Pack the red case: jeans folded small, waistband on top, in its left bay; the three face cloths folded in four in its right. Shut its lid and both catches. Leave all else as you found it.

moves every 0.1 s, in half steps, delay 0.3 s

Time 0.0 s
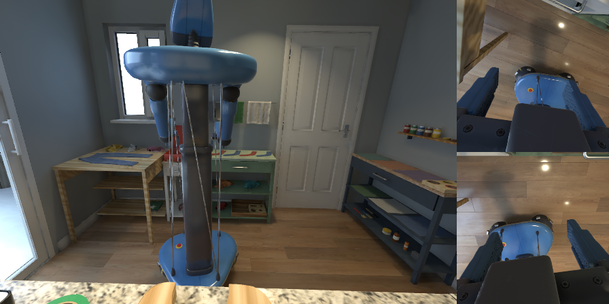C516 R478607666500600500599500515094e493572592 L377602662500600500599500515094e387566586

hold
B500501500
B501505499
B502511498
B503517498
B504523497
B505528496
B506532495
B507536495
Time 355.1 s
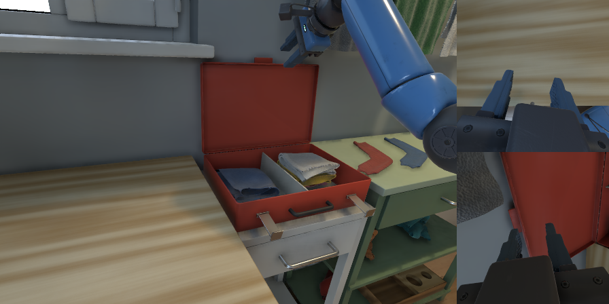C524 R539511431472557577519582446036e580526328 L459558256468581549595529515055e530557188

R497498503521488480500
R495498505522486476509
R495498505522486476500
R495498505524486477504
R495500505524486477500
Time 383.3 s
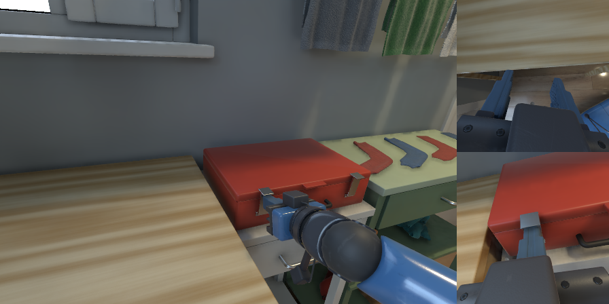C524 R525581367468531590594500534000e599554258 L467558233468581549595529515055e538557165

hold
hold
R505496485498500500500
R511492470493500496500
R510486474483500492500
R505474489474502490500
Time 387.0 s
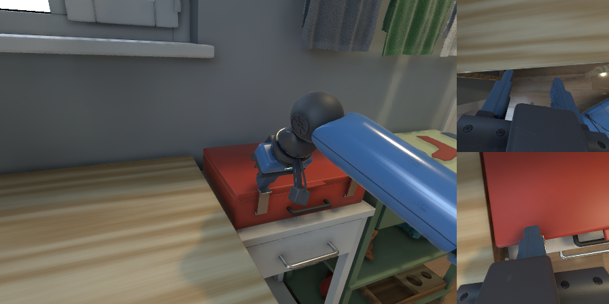C524 R522573373481581555594500534000e583542281 L467558233468581549595529515055e538557165

R539462498
R570454509
R586468519
R590488528
R589498532
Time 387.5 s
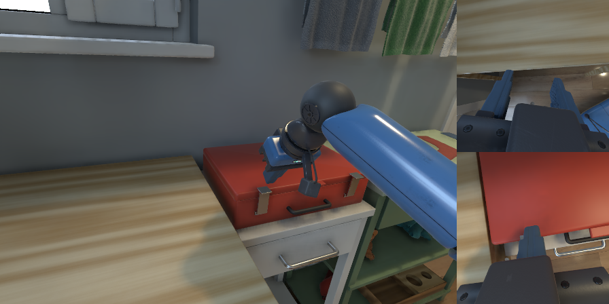C524 R530567374481582554594500533000e586544281 L467559234468581549595529515055e538557165

R587500534
R589500532
R591500532
R589498532
R587500532
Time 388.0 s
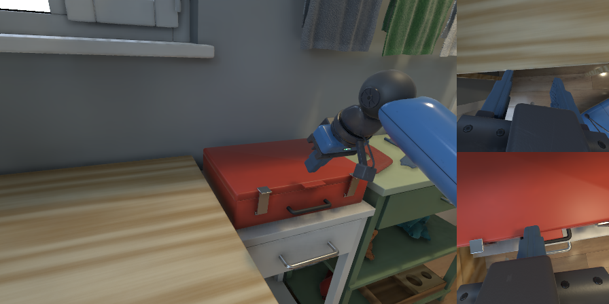C524 R555566382481582554594500534000e597546282 L467558233468581549595529515055e538557165

R583510533
R577520533
R561526528
R545526520
R525518510
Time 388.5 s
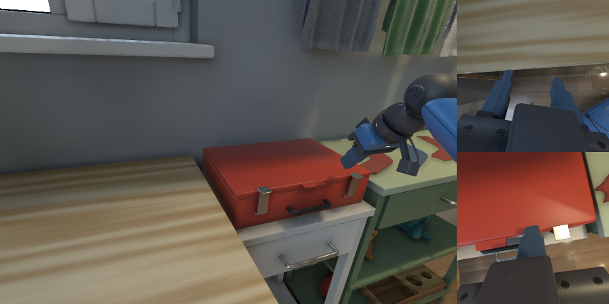C524 R578568390481582554594500534000e605546285 L467558233468581549595529515055e538557165

hold
R500500500
hold
hold
hold
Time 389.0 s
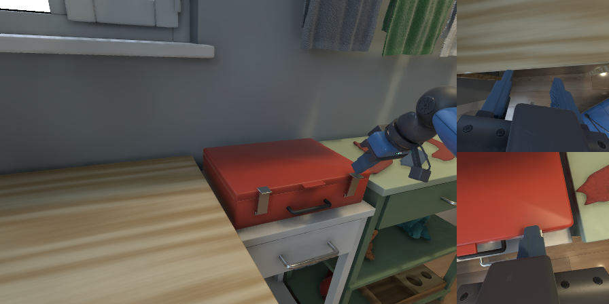C524 R584572393481582554594500534000e607546285 L467558233468581549595529515055e538557165

R500506500
R498512500
R498514502
R497512503
R499512506
R498514508
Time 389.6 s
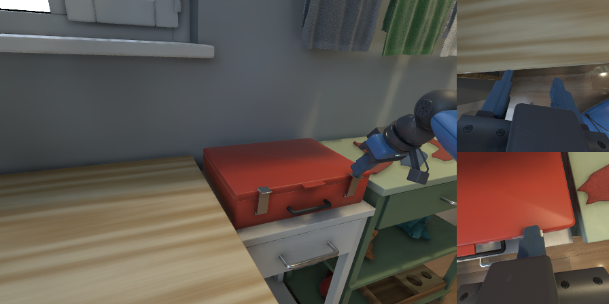C524 R584573393481582554594500533000e607546285 L467558233468581549595529515055e538557165

R496516509
R495518511
R495520511
R498522510
hold
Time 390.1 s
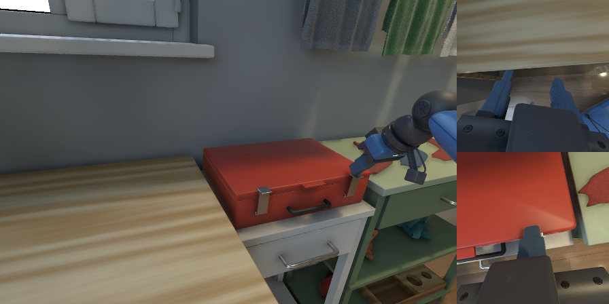C524 R584573395481581555594500533000e607545286 L467558233468581549595529515055e538557165

R498522508
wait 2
R496524509
R495524511
R495526513
R495526513
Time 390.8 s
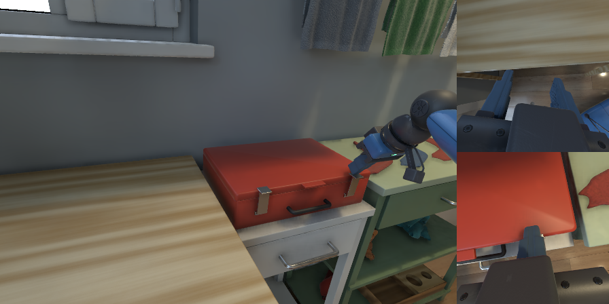C524 R584573395481582555594500533000e607545287 L467558233468581549595529515055e538557165

hold
hold
hold
R500508500
R504494493
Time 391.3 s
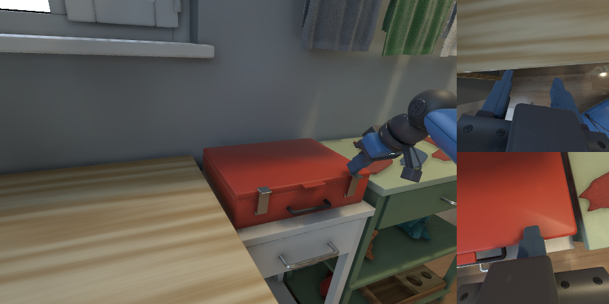C524 R583573396481581555594500533000e607544288 L467558233468581549595529515055e538557165

R507488479
R512488464503500503500
R515498458507500504500
R514508466508500502500
R505516487506500501500
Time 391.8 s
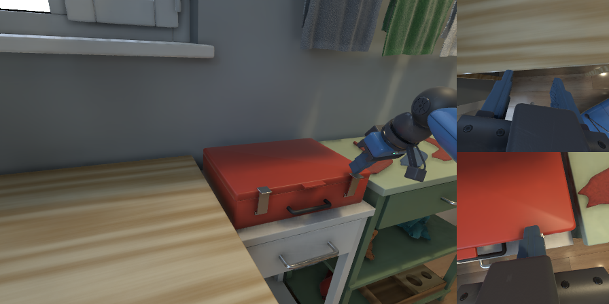C524 R584572392480581555594500533000e608547284 L467559234468581549595529515055e538557165

R499518506
R495516511
R496512509
R497510505
R496514509
